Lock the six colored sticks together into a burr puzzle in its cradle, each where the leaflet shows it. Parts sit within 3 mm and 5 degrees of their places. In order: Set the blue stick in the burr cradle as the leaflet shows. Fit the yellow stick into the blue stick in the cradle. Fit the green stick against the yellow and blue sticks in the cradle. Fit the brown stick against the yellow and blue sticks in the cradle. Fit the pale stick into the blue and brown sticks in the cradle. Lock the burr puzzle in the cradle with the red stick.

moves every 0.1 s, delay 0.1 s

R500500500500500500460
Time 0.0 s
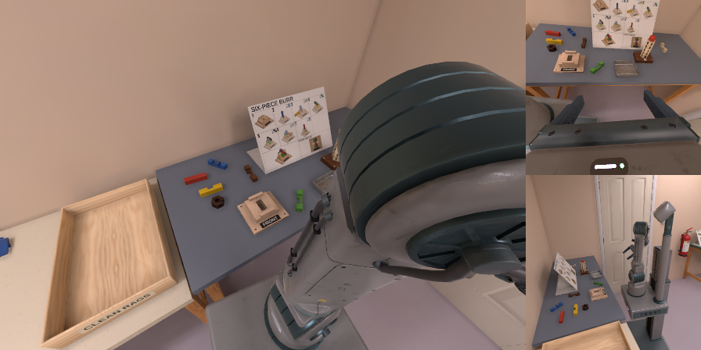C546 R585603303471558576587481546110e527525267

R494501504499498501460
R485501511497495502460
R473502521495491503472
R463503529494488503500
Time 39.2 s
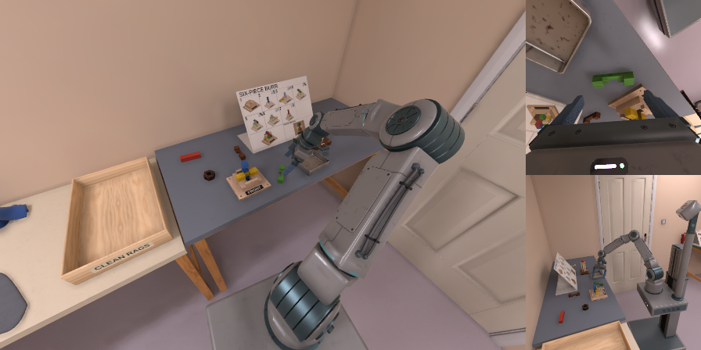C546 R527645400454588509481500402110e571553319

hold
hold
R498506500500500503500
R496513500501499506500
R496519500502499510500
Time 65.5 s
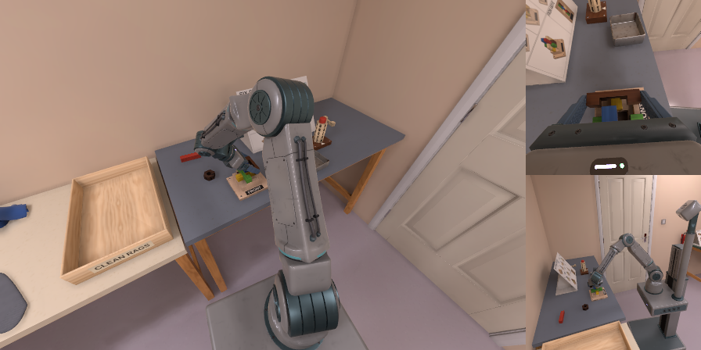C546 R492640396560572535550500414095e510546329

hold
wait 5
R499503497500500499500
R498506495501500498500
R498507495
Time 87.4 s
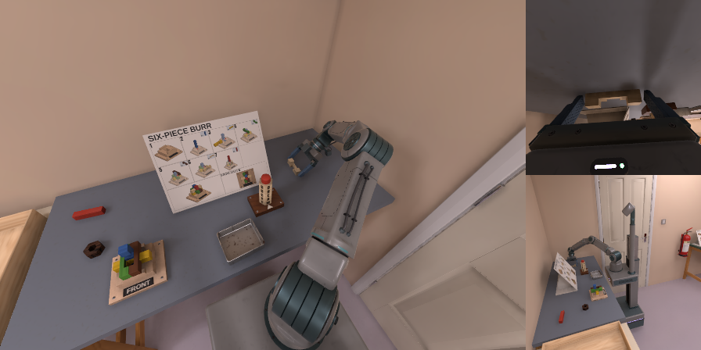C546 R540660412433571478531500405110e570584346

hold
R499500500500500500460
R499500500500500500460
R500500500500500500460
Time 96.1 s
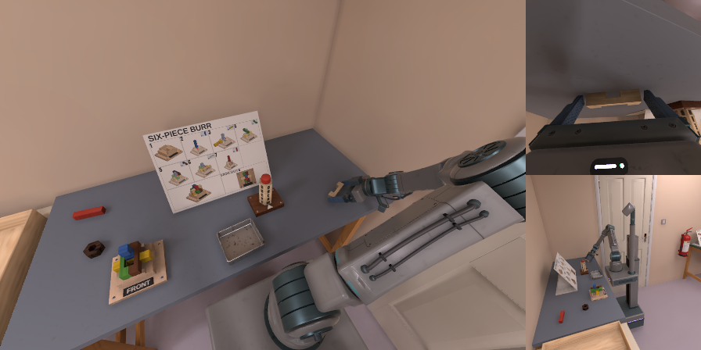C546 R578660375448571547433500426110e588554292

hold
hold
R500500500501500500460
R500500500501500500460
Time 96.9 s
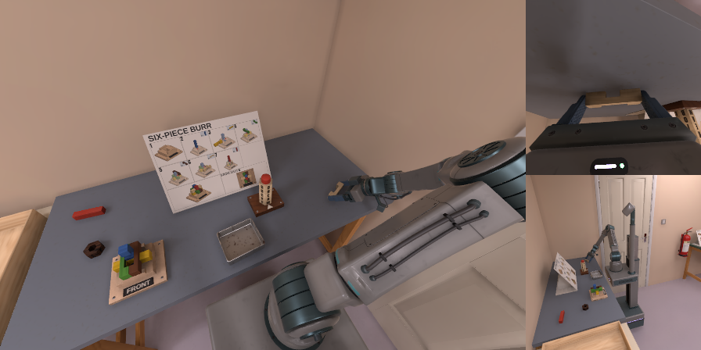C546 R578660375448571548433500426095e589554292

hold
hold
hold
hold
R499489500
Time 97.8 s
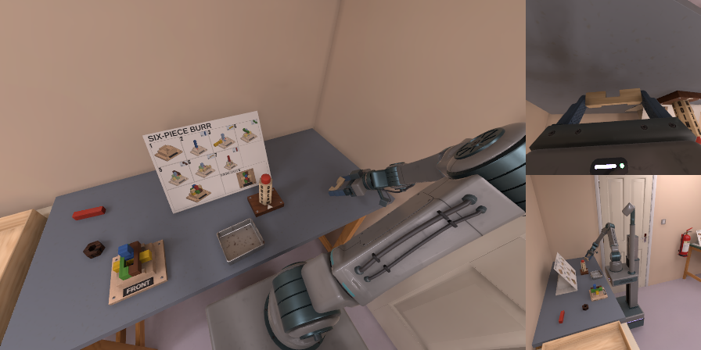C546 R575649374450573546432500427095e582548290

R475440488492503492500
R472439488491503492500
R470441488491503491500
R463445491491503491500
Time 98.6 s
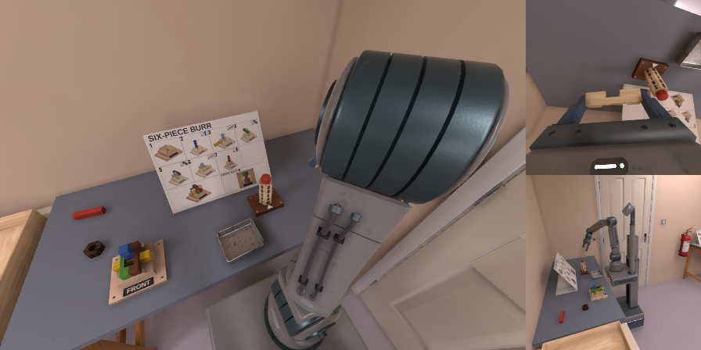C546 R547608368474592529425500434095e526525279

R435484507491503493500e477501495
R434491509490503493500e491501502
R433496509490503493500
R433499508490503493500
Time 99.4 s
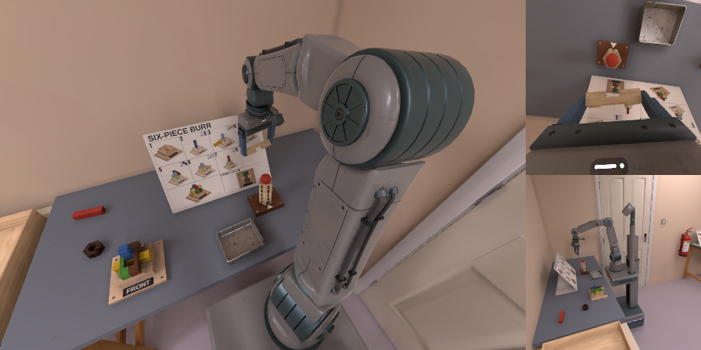C546 R495602372497600504420500440095e529526288

R436501473489504493500e494512543
R441501464489504493500e485510533
R445501456489503493500e479509525
R451500449489503493500e478507517
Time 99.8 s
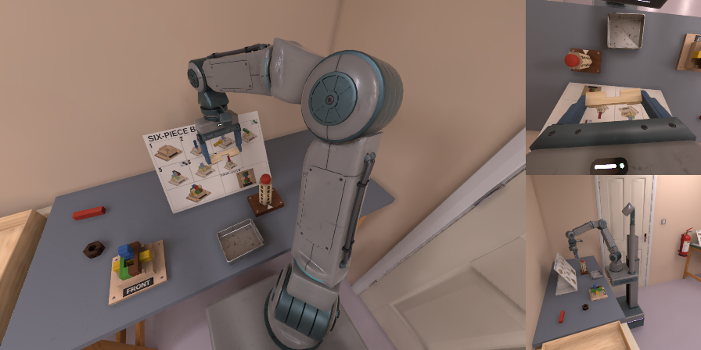C546 R470602361507599490417500444095e529531305

R456499445489504493500e478506513
R459500442489504493500e477505511
R461501440489503494500e476506511
R461504440488503494500
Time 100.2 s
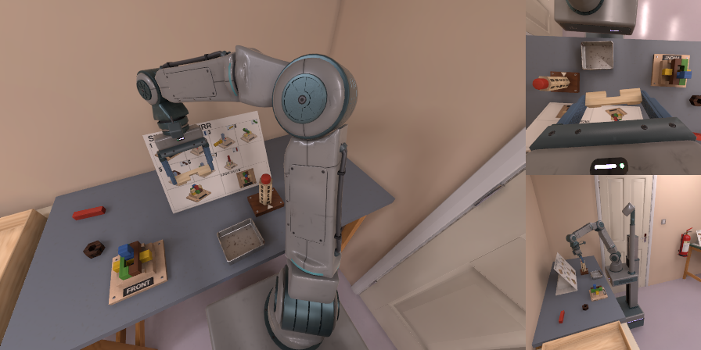C546 R452602339516596475414501448095e520534311

R461508441488503494500
R459514444488504494500
R458520448489504494500
R458529454489504494500e458527527
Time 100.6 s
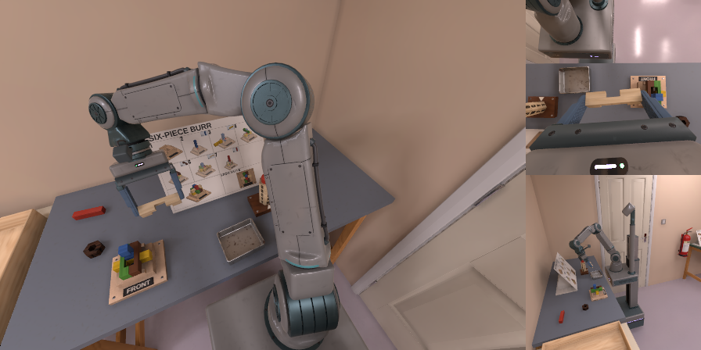C546 R436606316522589460412500452095e508538317

R458538461488503494500
R460547470488503495500
R463551477489504495500
R468548483491504496500
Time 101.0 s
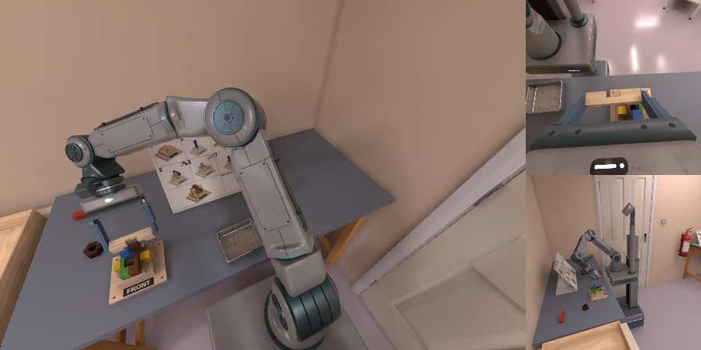C546 R420622302527579445410500456095e490551328

R474540488492503497500
R482529492494502498500
R488518495496502499500
R494509498
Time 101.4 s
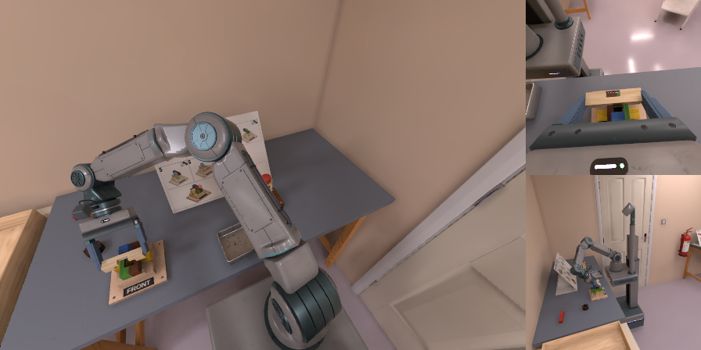C546 R410636297529571436409500459095e476565333

hold
hold
hold
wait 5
R499505502500499499500e498507504
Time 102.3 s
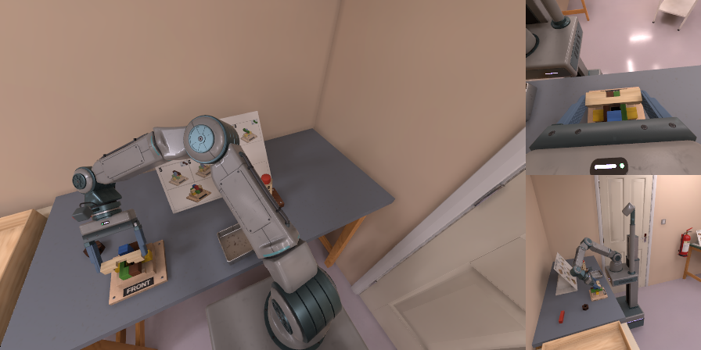C546 R409638297528571435408500460095e475567334

R498509504
R498510505
R499506504
R500504502
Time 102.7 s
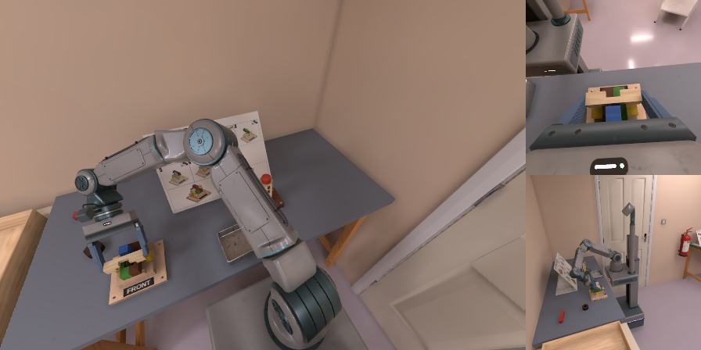C546 R409641298529571436409501459095e473570335

R500504501
R500504500
R500504499
hold
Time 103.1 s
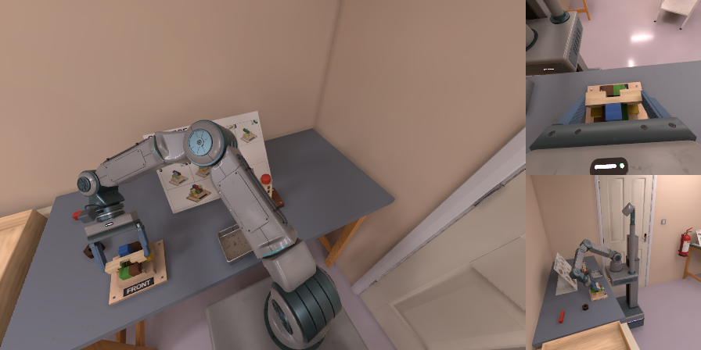C546 R408642299529571436409501459095e473571336

R500501500
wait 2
R500502500
R500505500
R500505501
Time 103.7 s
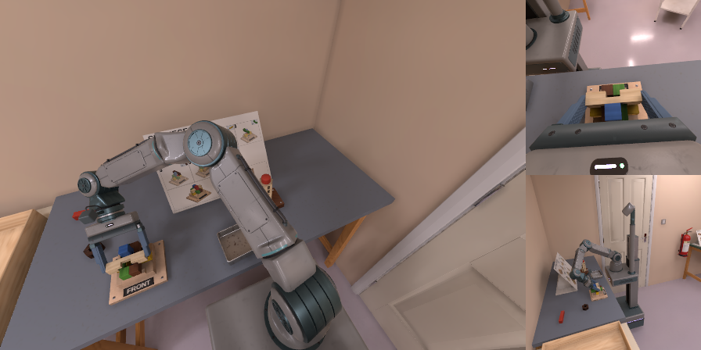C546 R408643299529571436409501459095e473571336

R500504501
R500502502
R499501503
R499500504
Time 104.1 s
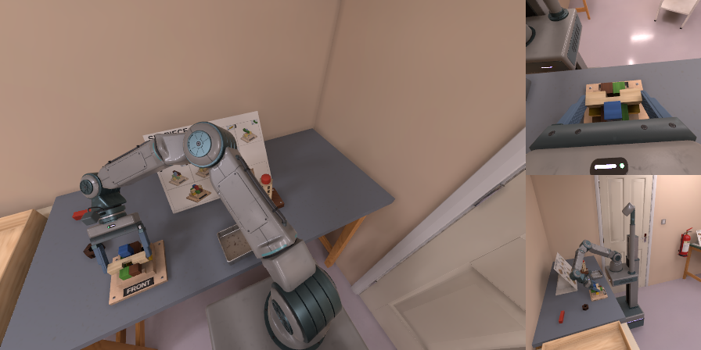C546 R408645299529571436409500459095e472572336

R499500504
R499500502
hold
hold
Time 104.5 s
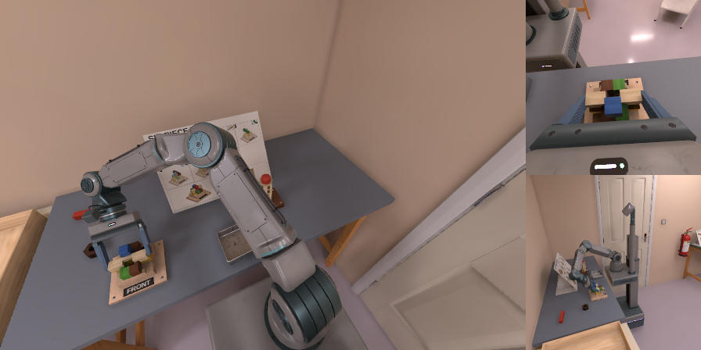C546 R408645300529571436409501459095e472573336

hold
R499500502
R499500504
R498500505
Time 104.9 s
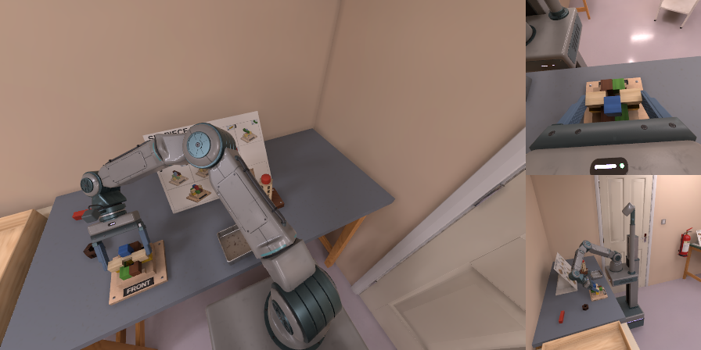C546 R407645301529571436409501459095e472573336

R499500505
hold
R500500501
hold
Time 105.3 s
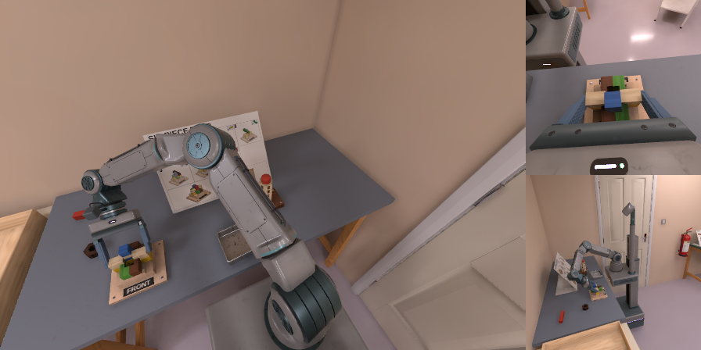C546 R407645302529571436409501459095e471574337

hold
R500500500500500500515
hold
hold
R500500500
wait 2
R498490504
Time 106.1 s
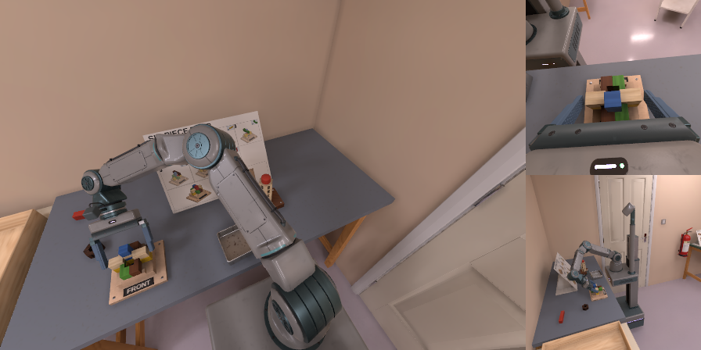C546 R407645302529571436409501459110e471574337

R495479509500502500500
R485473517500510500500
R476475523501519500500
R465482530502529500500
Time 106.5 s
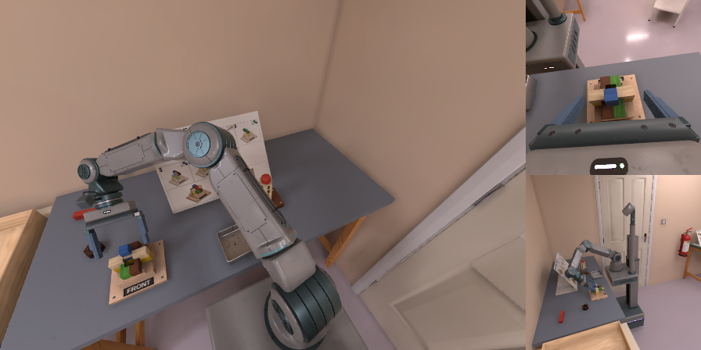C546 R403637307524571433406501467110e472572336

R458490534503535501500e505502506
R454497538503537501500
R453500540503538500500
R453500540503538500500
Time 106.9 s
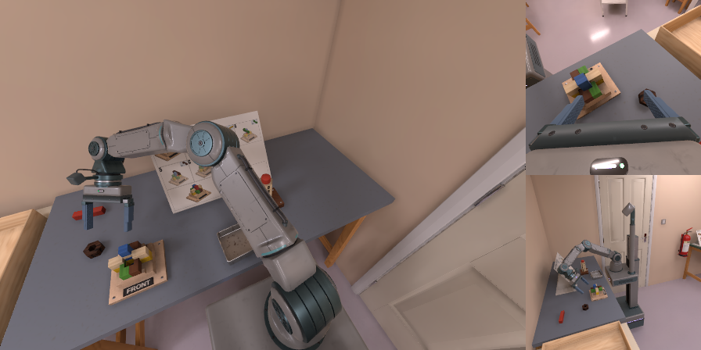C546 R387633321492573433401501513110e474572337

R453501540503538500500
R454503542503538499500
R454506542503538499500
R456512541503538498500
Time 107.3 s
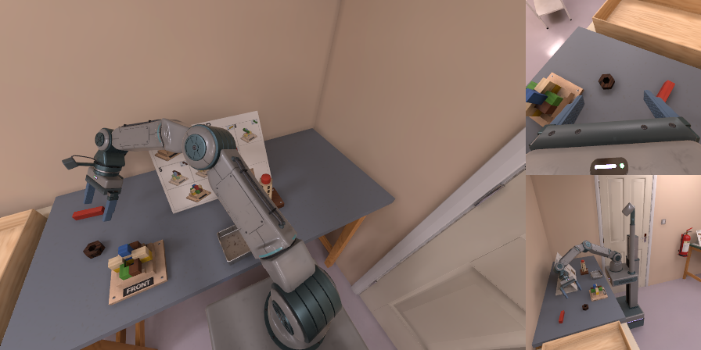C546 R368633337461576448421501561110e471573336

R459517539502537498500
R467523532502533499500
R477526524502528499500
R486522515502520499500
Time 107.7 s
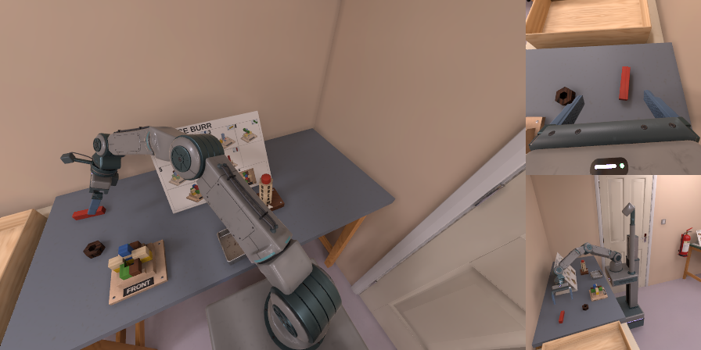C546 R354640352444578473457501590110e465576332

R492516510501513499500
R496508505501507500500
hold
R500500499
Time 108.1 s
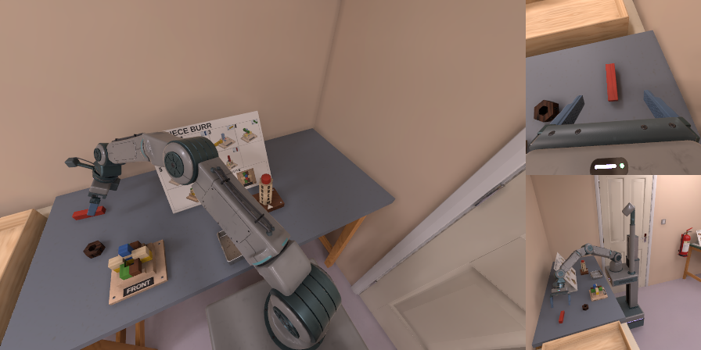C546 R351646356441579483473500596110e462577330

hold
hold
R499504499500499500460
R497510498500499500460e498509505
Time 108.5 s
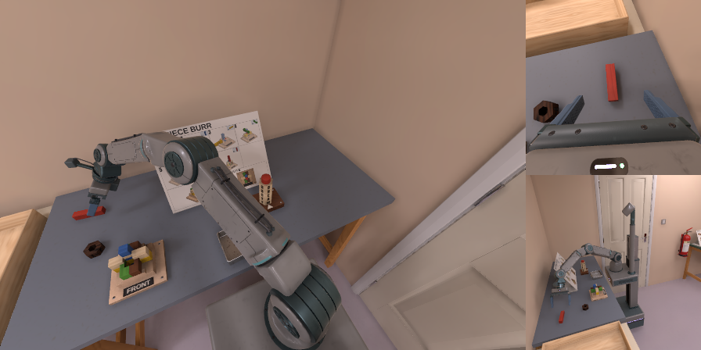C546 R351646356441579484473500596110e462576330

R495516497500498500460e496513505
R495518497500498500464
R496518497
R496519497
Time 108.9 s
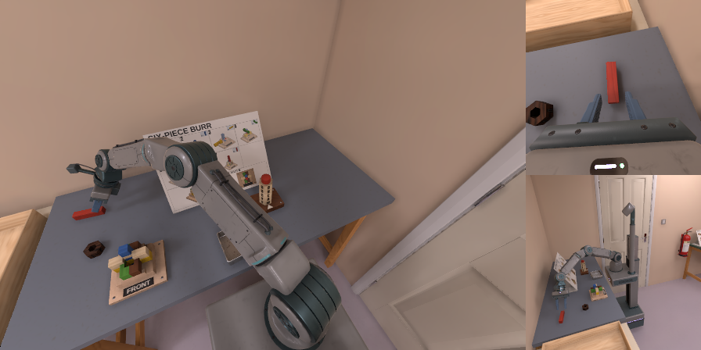C546 R349652354441579482471500596042e460581331

R497516499
R497513499
R498508499
R499505499
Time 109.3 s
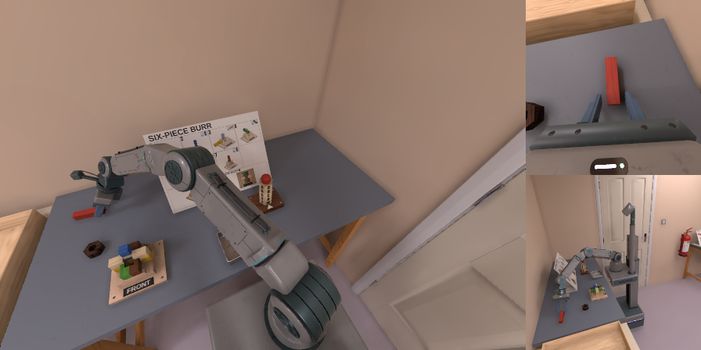C546 R347658354441579482471500596042e458585332

R500503500
hold
hold
hold
R500499500500500500460
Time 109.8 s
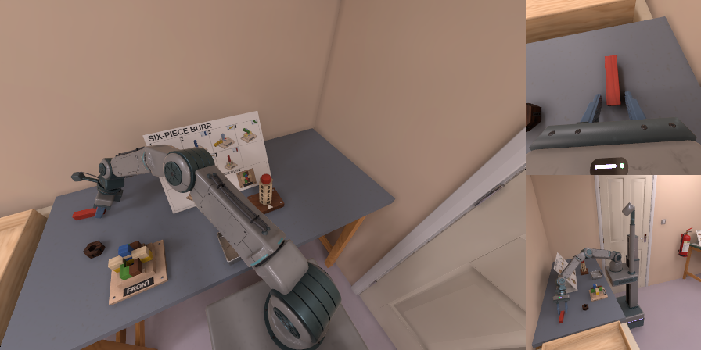C546 R347659354441579482471500596042e458586332

R500500500500500500460
R500500500500500500465
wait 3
R501489500
R501477499501499499500
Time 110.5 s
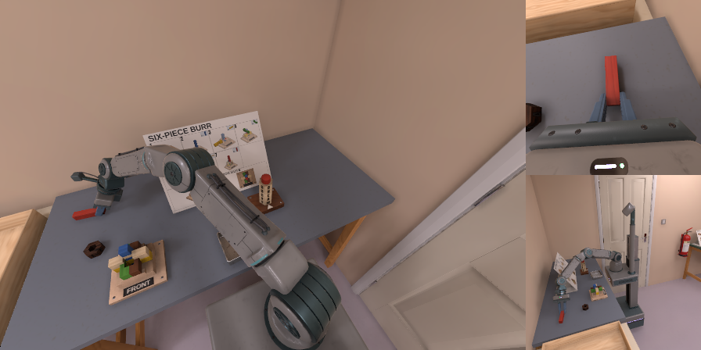C546 R347659354441579482471500596023e458586332

R504461497507495495500
R507452495514491491500
R510443494521486488500
R513438494524484488500
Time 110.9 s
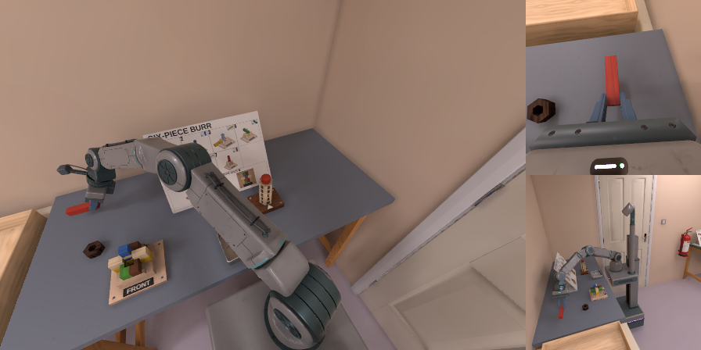C546 R349647353447584486465494593023e457578326

R514436492525481489500
R516437490525480490500
R521441484525478491500e513464472
R526446478524476492500
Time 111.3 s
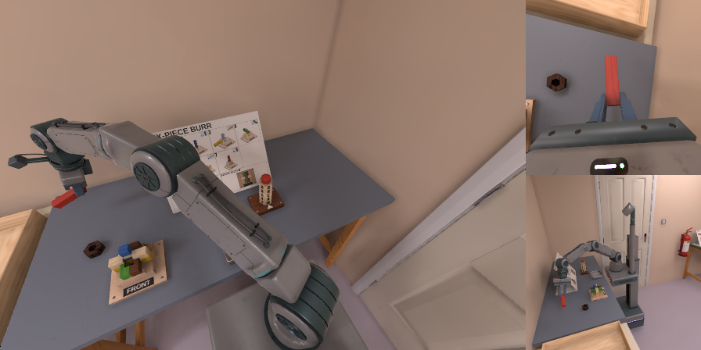C546 R354622350462593504441472576023e457565313

R534455470523475492500
R540465464522475491500
R544478459521476490500
R546486457521476490500
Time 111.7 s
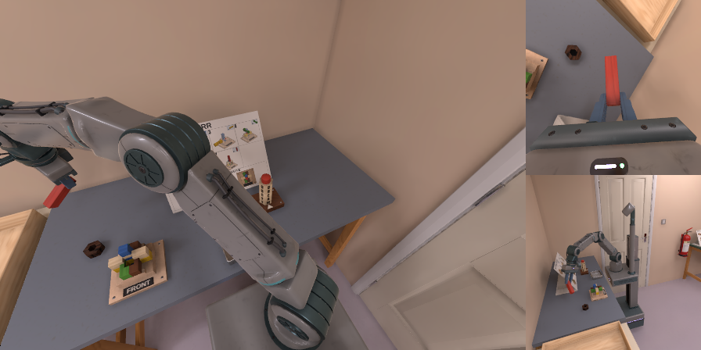C546 R367604339468592523417461540023e469547300

R547494456521476489500
R547499456521477488500
R547504456522480488500
R546508457522482489500
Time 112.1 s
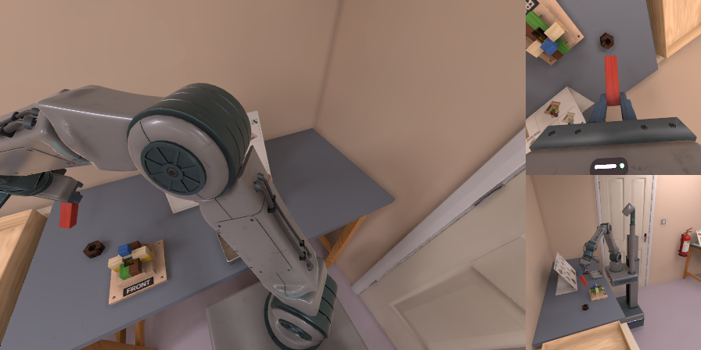C546 R385600321471587540405469499023e486533285

R544516459523484489500
R539525463524485490500
R529532472522488493500
R520532481518491496500
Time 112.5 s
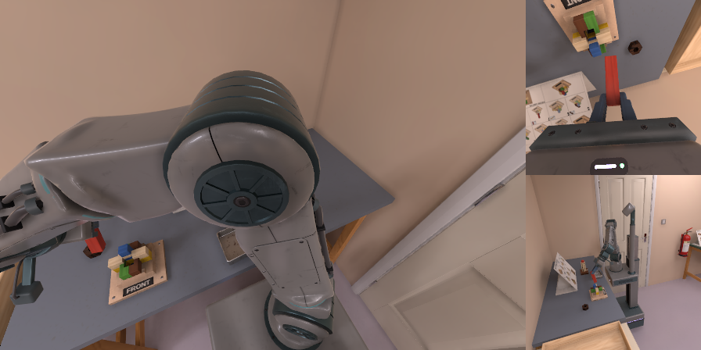C546 R402606305472575560405489469023e498528275

R513526489513495498500
R508518493508497499500
R504509496504498500500
hold
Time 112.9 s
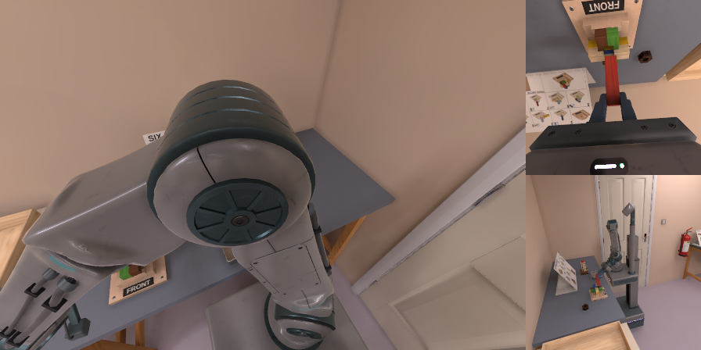C546 R408617299468563571409500460023e496528272

hold
hold
hold
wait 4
R500504503500501499500
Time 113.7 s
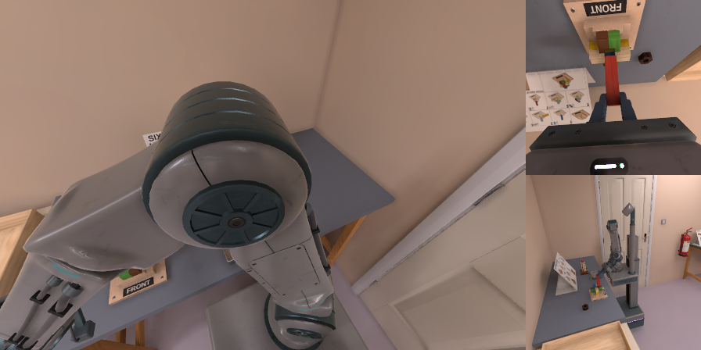C546 R409618298468562572409500459023e495529272

R499507506
R499508507500501499500
R499506504
R500504502
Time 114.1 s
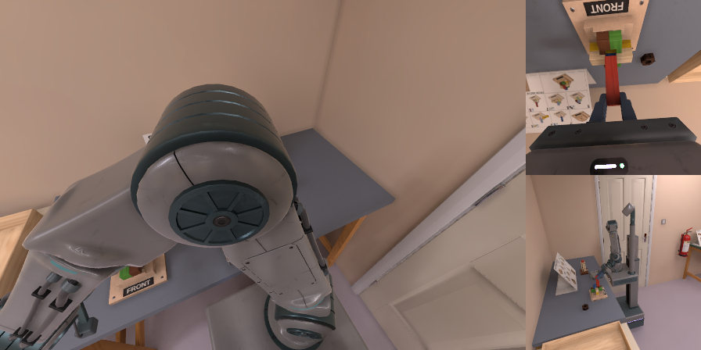C546 R408620300469562572408501460023e493529273

R500504501
R500504502
R500504502
R499504502
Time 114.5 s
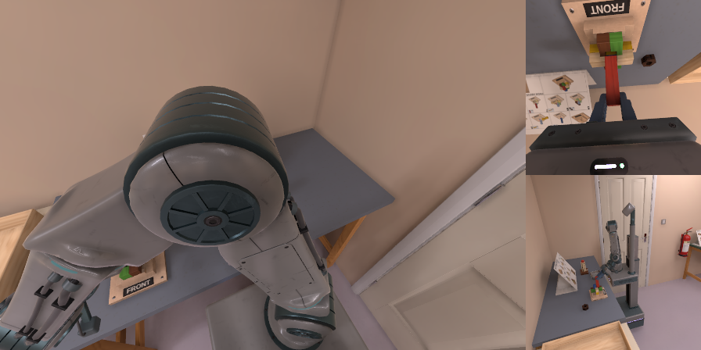C546 R408622301469562572408501460023e492530273

R499504502
R499503502
R500503501
R500503500
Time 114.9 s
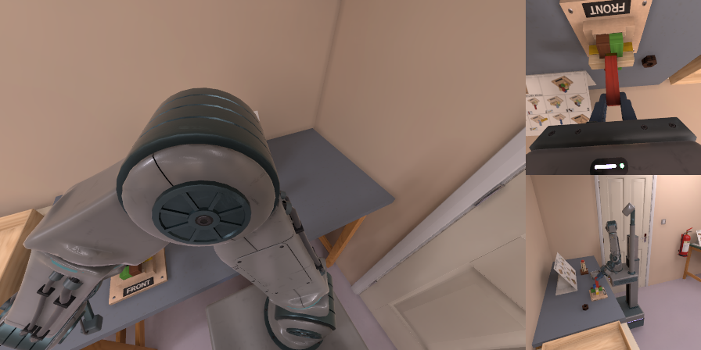C546 R408623302469562572408501460023e491530273

R500504500
R500504500
R500504500
R500503500
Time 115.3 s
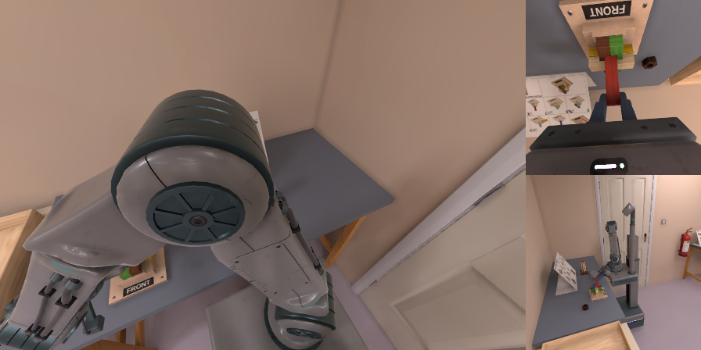C546 R408624302469562572408501460023e490530274

hold
hold
hold
R500502500
R500505500
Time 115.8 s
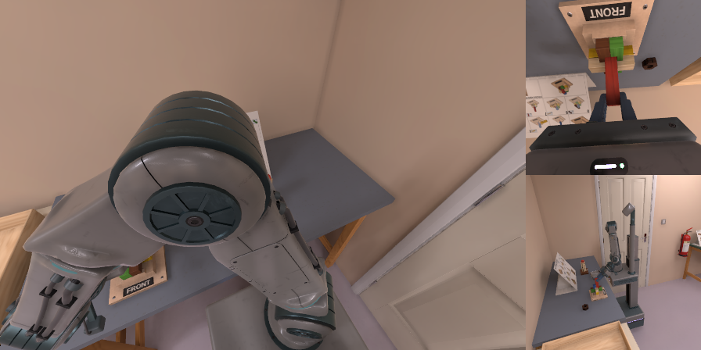C546 R408625302469562572408501460023e489531274

R500506500
R500505500
R501504500
R501504500
